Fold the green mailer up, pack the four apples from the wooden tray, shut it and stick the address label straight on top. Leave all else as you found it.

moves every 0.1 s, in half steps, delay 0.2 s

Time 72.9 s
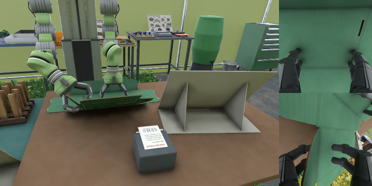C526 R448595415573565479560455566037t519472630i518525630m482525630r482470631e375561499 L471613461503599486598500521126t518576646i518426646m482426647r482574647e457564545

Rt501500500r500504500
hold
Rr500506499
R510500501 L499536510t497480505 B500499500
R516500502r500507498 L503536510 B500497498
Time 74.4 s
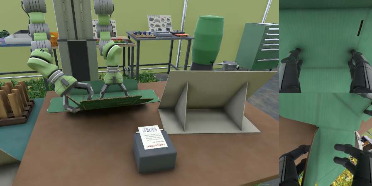C526 R448595415572566479560455566041t518472630i518528630m482528630r482470631e370558497 L471613461503599487598500520126t518575646i518426647m482426647r482574647e450565543

R564500518500496500500r500509498 L545536528 B500483489
R564500516500494502500r500509498 L543536528500502500500 B499484489
R564500518500494502500 L543536528 B499484489
R562498518 L543536526500504500500 B500484490
R558498517500496500500 L539536525500504500500i500513505 B500485491
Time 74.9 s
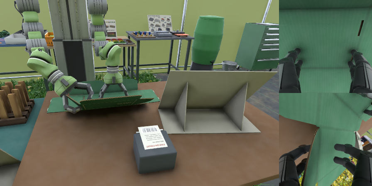C526 R448595414573565479560455566041t518472631i518528630m482528630r482472631e365555495 L471614461503599487598500520126t518575646i518426646m482426647r482574647e443565541

R555500515500496502500 L535536523500502500500 B500486491
R553500513500496502500 L533536522 B499487491
R547500512500496502500 L528536520498504500500i500514505 B500488492
R539500511500496502500 L522536517498504500500 B500490494
R533500510 L516536516t498480506 B500492495
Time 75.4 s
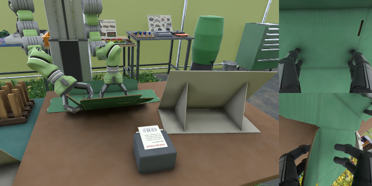C526 R448595414572566479560455566041t518472631i518528630m482528630r482473631e362552493 L471613461503599486598500520126t518575646i518426646m482426647r482574647e437565538

R528498506r500506497 L510536513 B500494496
R522500505500498500500 L505536511500506500500i500514505 B500496497
Rr500506498
Rr500505498 L493536507500506500500t499480506
hold
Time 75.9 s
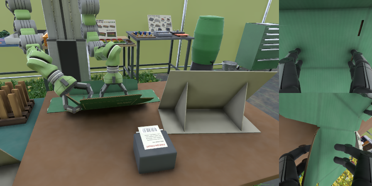C526 R448595414573565479560455566041t518472631i518528630m482528630r482473630e361551492 L471613461503599486598500520126t518575646i518426646m482426647r482574647e435565537

Li500514505
R506498501
Rr500505499
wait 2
R497478526478470501500r500505499
R491456551455440502500 Lt498480505
